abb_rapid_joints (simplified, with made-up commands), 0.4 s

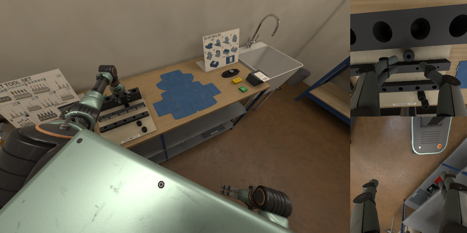R joints -36 10 135 8 -98 -83, 226 -257 47, 1 0 -100, 1 100 0, 126, tips 0 -75 146, 12 74 147, -12 74 147. L joints 25 45 57 40 -91 110, 479 605 95, 0 0 -100, 67 -74 0, 45, tips 0 31 145, 12 -30 147, -12 -30 146. Torso joints 869. Base. Head 24 57. Camera 116 31 737, 50 23 -84, 41 -91 0
T_ROB_R: MoveAbsJ [-36.1,10.1,134.9,8.2,-97.7,-82.5], v10, fine, tool0;
T_ROB_R: g_MoveTo 126.1;
T_ROB_R: Set_thumb [0.0,-74.9,145.6];
T_ROB_R: Set_index [11.5,73.8,146.7];
T_ROB_R: Set_middle [-11.5,73.8,146.7];
T_ROB_L: MoveAbsJ [25.5,45.3,57.3,39.9,-91.2,109.9], v10, fine, tool0;
T_ROB_L: g_MoveTo 44.7;
T_ROB_L: Set_thumb [0.0,31.5,145.2];
T_ROB_L: Set_index [11.5,-30.4,147.2];
T_ROB_L: Set_middle [-11.5,-30.2,146.2];
Set_torso [868.8];
Set_base [0.0,0.0,0.0];
Set_head [24.3,56.7];

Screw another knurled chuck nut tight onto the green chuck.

T_ROB_R: Set_index [11.5,73.6,146.8];
T_ROB_R: Set_middle [-11.5,73.6,146.8];
T_ROB_L: MoveAbsJ [26.7,41.6,48.8,36.7,-83.9,106.3], v150, fine, tool0;
T_ROB_L: Set_thumb [0.0,31.3,145.2];
T_ROB_L: Set_index [11.5,-30.5,147.1];
T_ROB_L: Set_middle [-11.5,-30.5,146.2];
Set_base [0.2,-0.1,0.0];
Set_head [24.2,56.7];
